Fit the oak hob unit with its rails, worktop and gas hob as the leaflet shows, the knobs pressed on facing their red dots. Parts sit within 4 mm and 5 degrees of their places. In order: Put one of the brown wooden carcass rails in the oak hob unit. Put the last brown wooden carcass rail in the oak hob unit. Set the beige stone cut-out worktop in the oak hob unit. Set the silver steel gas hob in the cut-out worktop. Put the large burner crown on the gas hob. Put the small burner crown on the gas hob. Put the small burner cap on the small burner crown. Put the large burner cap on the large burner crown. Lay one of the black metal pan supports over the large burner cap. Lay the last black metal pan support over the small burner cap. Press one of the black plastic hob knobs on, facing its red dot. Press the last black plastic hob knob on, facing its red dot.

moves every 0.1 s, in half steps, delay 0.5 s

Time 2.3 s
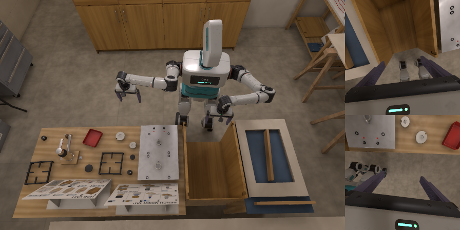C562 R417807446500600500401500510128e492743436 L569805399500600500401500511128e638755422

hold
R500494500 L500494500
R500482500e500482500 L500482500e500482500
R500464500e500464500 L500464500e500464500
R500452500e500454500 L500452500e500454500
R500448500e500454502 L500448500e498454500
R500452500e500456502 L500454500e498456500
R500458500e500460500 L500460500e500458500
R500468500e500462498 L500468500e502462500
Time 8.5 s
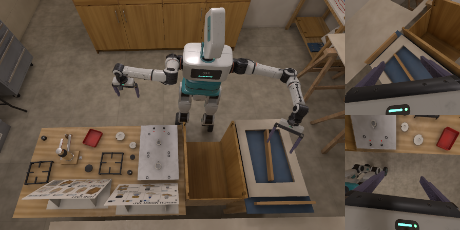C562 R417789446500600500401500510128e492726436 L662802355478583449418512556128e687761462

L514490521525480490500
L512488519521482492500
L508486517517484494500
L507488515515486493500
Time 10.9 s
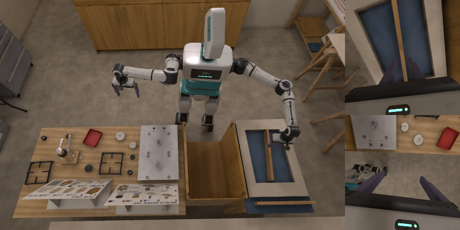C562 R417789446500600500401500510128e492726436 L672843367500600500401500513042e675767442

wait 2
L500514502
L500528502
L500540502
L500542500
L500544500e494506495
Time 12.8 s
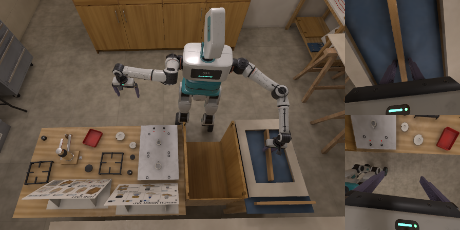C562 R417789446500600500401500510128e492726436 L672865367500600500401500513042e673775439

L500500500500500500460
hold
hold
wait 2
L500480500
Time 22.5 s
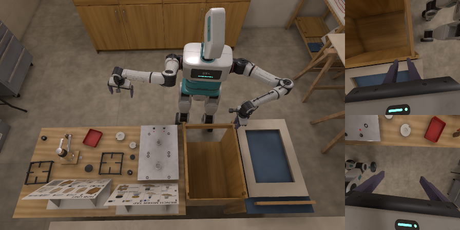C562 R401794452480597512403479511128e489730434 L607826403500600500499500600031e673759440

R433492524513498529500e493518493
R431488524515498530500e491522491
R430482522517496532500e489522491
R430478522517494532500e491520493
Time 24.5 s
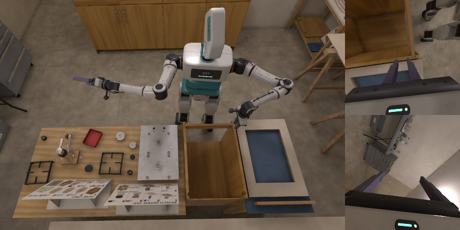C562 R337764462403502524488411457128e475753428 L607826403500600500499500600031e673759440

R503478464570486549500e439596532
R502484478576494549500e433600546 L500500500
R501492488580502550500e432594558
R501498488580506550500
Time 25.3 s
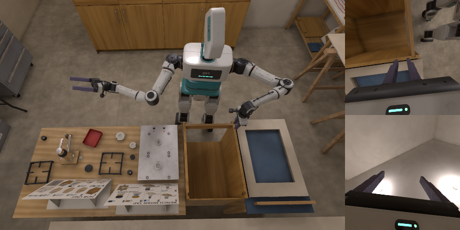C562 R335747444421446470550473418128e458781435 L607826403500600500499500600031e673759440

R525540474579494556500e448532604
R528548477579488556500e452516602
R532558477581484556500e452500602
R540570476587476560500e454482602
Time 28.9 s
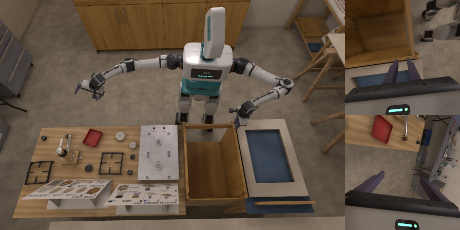C562 R345784442440579508420440499128e417765495 L607826403500600500499500600031e673759440

R499520506497496490500e501494508
R499518506497496490500e501496508
R500518504497496492500e501498508
R500518504497496492500e501500508
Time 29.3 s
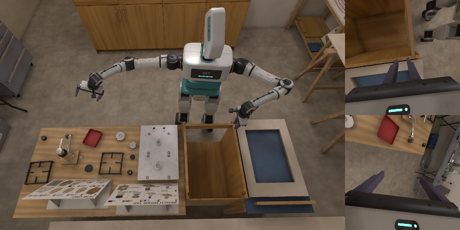C562 R344789443446584506416447494128e417764497 L607826403500600500499500600031e673759440

R500516504497498492500e502498504
R502514504497498494500e499498506
R502512504499498494500e499500506
R500512504499498494500e500500504
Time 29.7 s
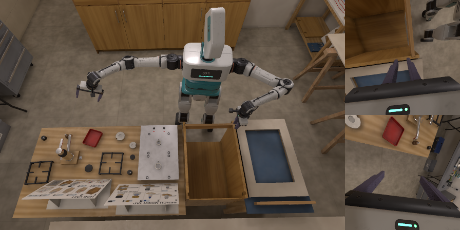C562 R344793444452588503412453493128e417763498 L607826403500600500499500600031e673759440

R500512502498498496500e500500504
R500510502498498496500e499500506
R502508502498500496500
R502506502498500498500
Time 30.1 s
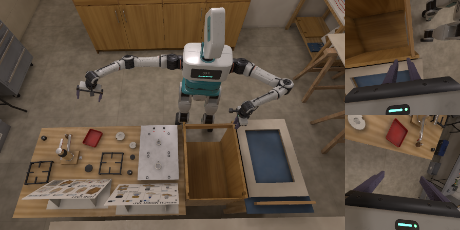C562 R344797445457590500410458492128e417763500 L607826403500600500499500600031e673759440

R500506502498500498500
hold
R500502500
hold
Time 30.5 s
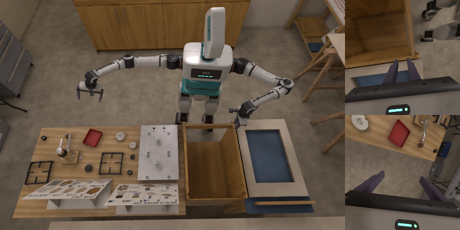C562 R344799446461592498408461491128e417763501 L607826403500600500499500600031e673759440

hold
hold
B498500504
B493500514
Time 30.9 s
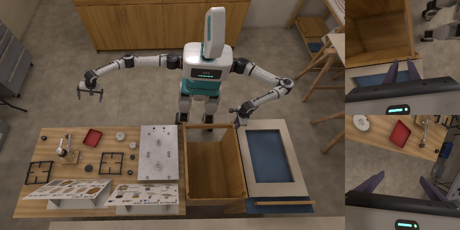C562 R344800446463593497408462492128e417763501 L607826403500600500499500600031e673759440

B487500527
R502498498 L502498502 B482499539
R502498498500498500500 B476499550
L502500502500498500500 B472499559
R502498500 B469498566
B466497571
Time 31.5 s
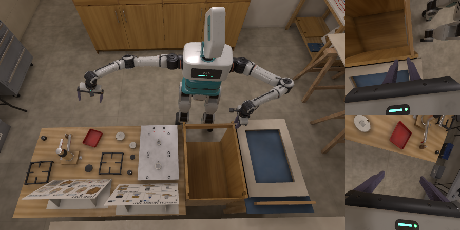C562 R346801442463593496408463489128e417763498 L610826406500600500496500600031e676759447

B464497575
B464498576
R500500500 B465498574
B467498571
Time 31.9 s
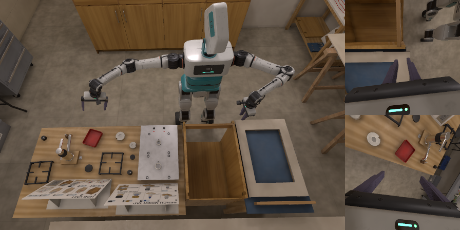C562 R360800420464593490411463474128e422763486 L627826427500600500480500598031e685759481

B469498565
B473498558
R498500502 B477499548
L500500498 B483499537
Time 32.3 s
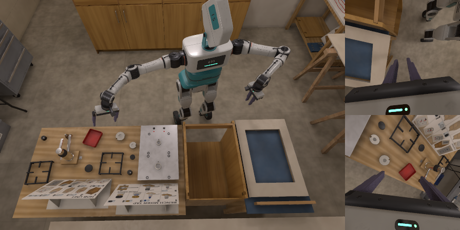C562 R382800396467593483418463456128e428763475 L642826457500600500460500592031e688759516

B488500525
R498502498 B494500513
R496502500 L498500496
hold
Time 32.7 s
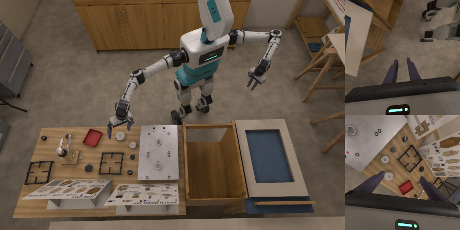C562 R408800378471593477428463441128e437763463 L650826489500600500443500582031e684759556

hold
hold
hold
B502500503
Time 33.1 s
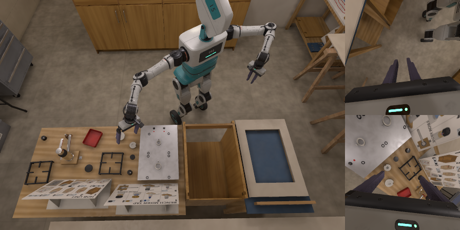C562 R420800372473593474434462435128e442763460 L652826502500600500436500577031e680759572

B509500511
B517500522
B526501533
R504500496 B534501542
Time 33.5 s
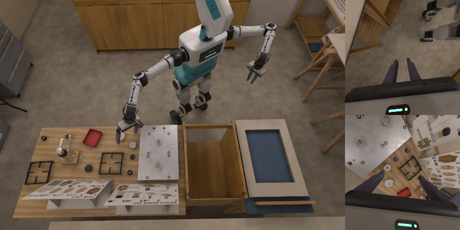C562 R419800372473593474434462435128e441763460 L652826502500600500436500577031e680759571

R504500496 L502502500 B541502551
B547503559
R504500498 B553503566
L502500502 B557503571
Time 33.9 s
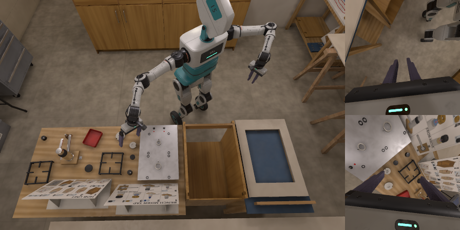C562 R427800365474593473436463433128e446763453 L655826502500600500434500575031e681759573

B559504575
B561505578
R502496502 B562505579
B562505578
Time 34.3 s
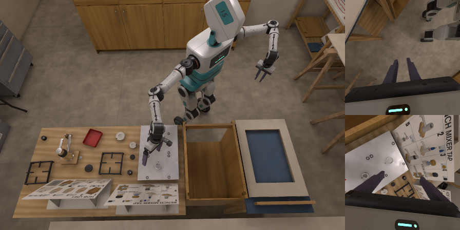C562 R467801335478593470447463424128e473763426 L672826506500600500423500564031e687759580

B560504576
B557504572
B553503567
B548503560
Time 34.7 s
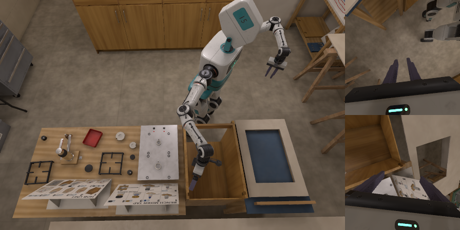C562 R545801299487593465468463413128e534763385 L698826517500600500409500542031e695759594

R498500500 L500500500 B541502553
R496500500 B534502544
B527501534
R494498499 B519500524
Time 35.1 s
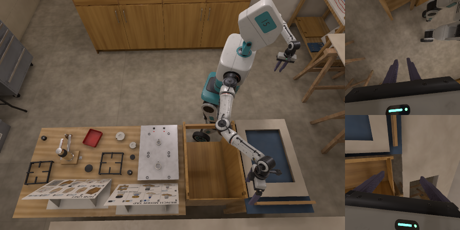C562 R619800286495593463488463408128e587763367 L719826533500600500402500521031e698759606

L498500498 B510500513
R492500499
hold
L500498500
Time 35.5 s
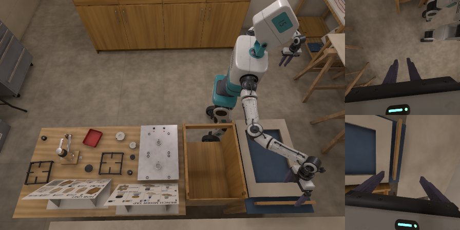C562 R669800286500593463502463407128e622763362 L731826546500600500400500506031e698759614

hold
hold
hold
hold
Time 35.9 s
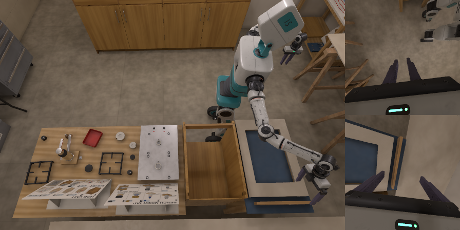C562 R679800287501593463506463407128e627763362 L733826548500600500400500502031e698759616

R496520498500500500460
R492542495500502500460
R487570491500502500460
R483590488500502500500
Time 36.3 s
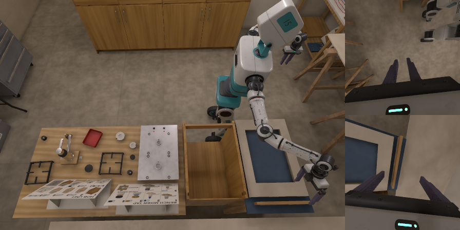C562 R678800287502593463505462407128e626763362 L733826548500600500400500502031e699759615

R479602488500502498460
R479604488500502498460
R479602488
R483596488500502500500
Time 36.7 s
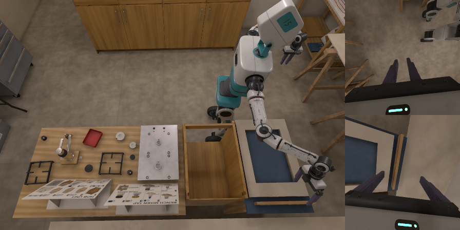C562 R677809286501593462505462407107e623764362 L733826548500600500400500502031e699759615

R485576491500504500500
R490552495
R494524497
R498506500
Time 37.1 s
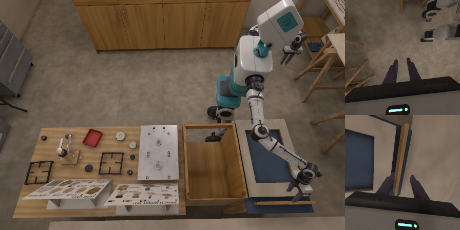C562 R673832283501593462503462407048e619765362 L733826548500600500400500502031e699759615

hold
hold
hold
hold
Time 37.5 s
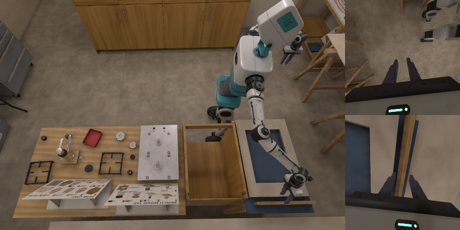C562 R670844282500593462502462407048e621766362 L733826548500600500400500502031e699759615

hold
R503512494
R503526488500500498500
R503534486
R501538484
R501540484
R501540484
R499538484
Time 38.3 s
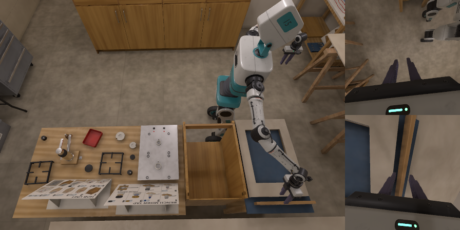C562 R670846281500593462501462407048e623767362 L733826548500600500400500502031e699759615

R499536486
R501530488
R501520492
R500510496
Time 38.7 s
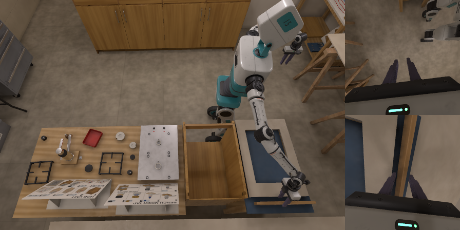C562 R671854278501593463501463407048e630771362 L733826548500600500400500502031e699759615

hold
hold
hold
R500500500500500500460
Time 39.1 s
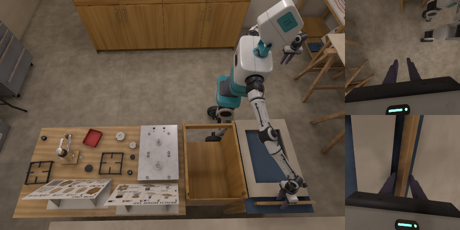C562 R671861275501593463501463407048e635775363 L733826548500600500400500502031e699759615

R500500500500500500460
R500500500500500500460
hold
hold
R500500500500500500468
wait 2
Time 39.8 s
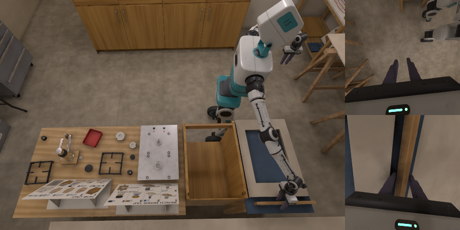C562 R671862275501593462501462407048e637776363 L733826548500600500400500502031e699759615

hold
hold
hold
hold
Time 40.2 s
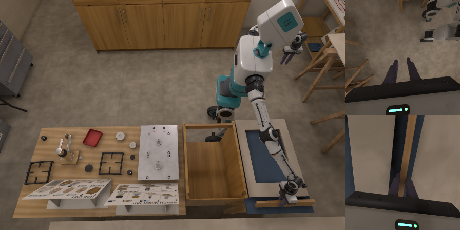C562 R671862275501593462502462407018e637776363 L733826548500600500400500502031e699759615

R500486500
R498468500
R495442506504498500500
R488426517510494501500
R472424538522484502500
R459430556532476503500
R454434566538474504500
R456440564536476505500
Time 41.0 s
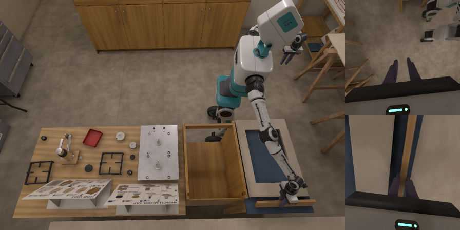C562 R670858275500593463502463407018e633772362 L733826548500600500400500502031e699759615

R465454551530480505500
R476468538522486504500
R488484521
hold
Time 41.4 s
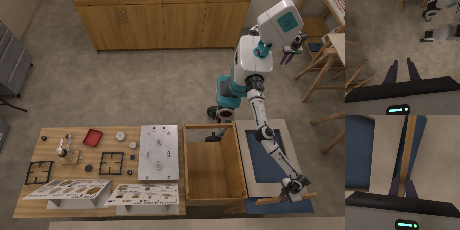C562 R664842284502598480516480403018e624767362 L733826548500600500400500502031e699759615

R500498502
hold
hold
R500498500500500498500
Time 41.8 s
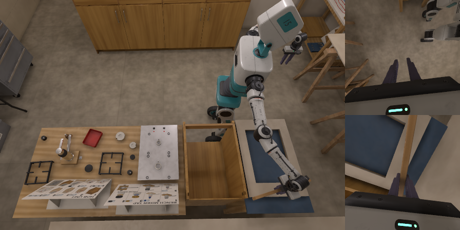C562 R657834293500600499528499404018e624766362 L733826548500600500400500502031e699759615

hold
B497500501
B488500505
B476500511
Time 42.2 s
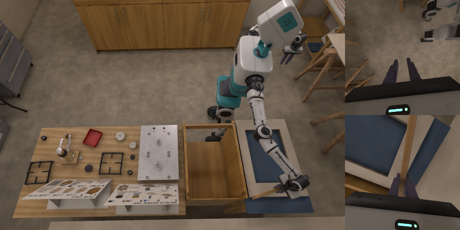C562 R657833294500600500528500404018e624766362 L733826548500600500400500502031e699759615

B464499517
B454499521
R500498500 B446499525
L498500502 B441499527
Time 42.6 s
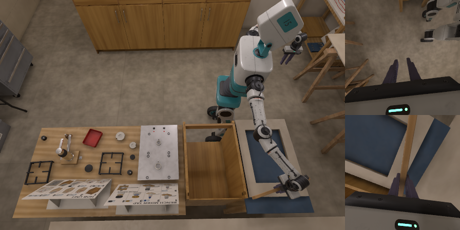C562 R657833294500600500529500404018e623766362 L732826549500600500400500502031e696759616

B437498529
B436498530
R500498500 B438498529
B443499526
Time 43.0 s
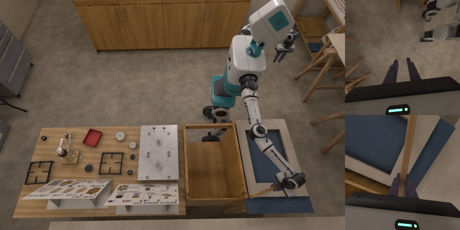C562 R651833298500600500534500406018e612766365 L712826556500600500400500497031e670759622

B450499523
B458499520
B469499515
R500498500 L502500498 B480500509
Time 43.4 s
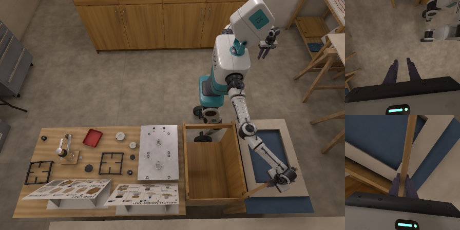C562 R642833304500600500542500409018e597766367 L679826567500600500401500488031e631759629

hold
hold
R502500500
hold
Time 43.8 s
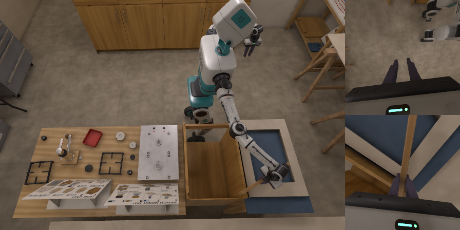C562 R634833308500600500548500412018e586766367 L654826573500600500402500481031e604759631

hold
hold
hold
B500500499
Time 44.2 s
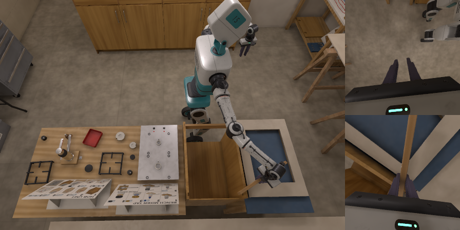C562 R633833309500600500549500413018e585766367 L650826573500600500402500480031e602759631

B504500492
B509500479
R500498500 B515500465
R498500498 L502500498 B521499452
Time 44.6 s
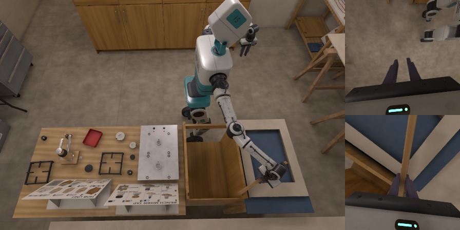C562 R633833309500600500549500413018e585766367 L650826573500600500402500480031e602759631

B526498441
R498500500 L502500498 B529498433
R498498500 B531498429
B531498428
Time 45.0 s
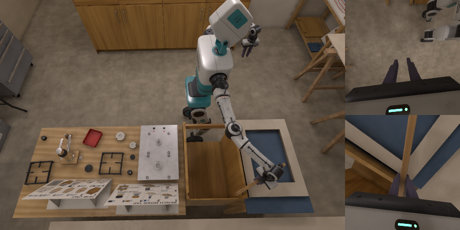C562 R627833306500600500545500411018e583766367 L655826569500600500401500484031e607759630

R500498500 B530498430
B528498436
B524499445
B519499456
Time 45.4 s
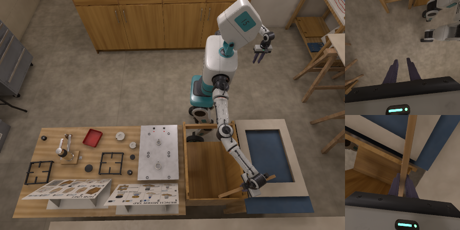C562 R596833295500600500525500403018e565766364 L681826546500600500400500506031e649759614

R502496502 B513500468
B507500483
R504496500
R504496500 L500500504
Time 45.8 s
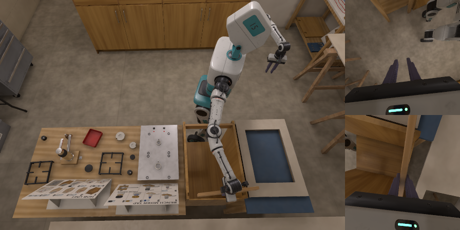C562 R569833291500600500508500400018e553766364 L698826523500600500403500523031e675759598

hold
hold
hold
R500510500
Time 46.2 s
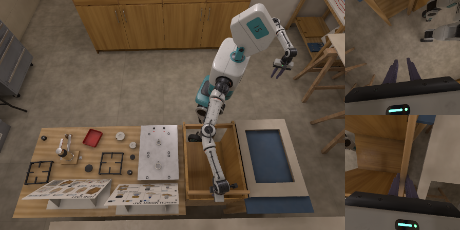C562 R558833290500600500500500400018e546766365 L704826511500600500405500531031e690759586

R500520500
R502524500
R502522498500498500500
R500514500
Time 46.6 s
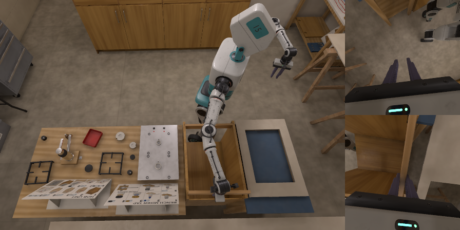C562 R558833290500600500500500400018e546766365 L703826512500600500405500531031e690759586

hold
hold
hold
hold
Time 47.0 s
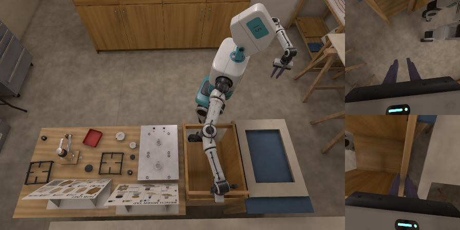C562 R558838290500600500500500400018e547767364 L703826512500600500405500531031e690759586

hold
hold
R502506502500500498500
R504514504
R504518502
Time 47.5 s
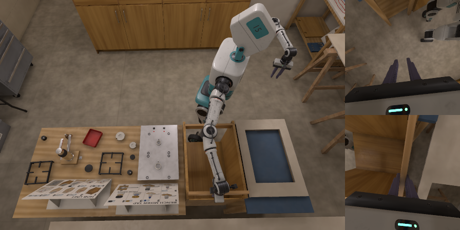C562 R558839290500600500501500400018e547767364 L703826512500600500405500531031e690759586

R502518500
R500514500
R500510500
hold
hold
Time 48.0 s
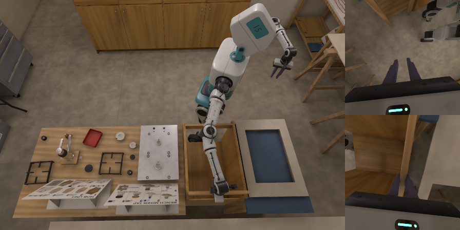C562 R559842291501600500501500400018e547767364 L703826512500600500405500531031e690759586

hold
hold
hold
hold
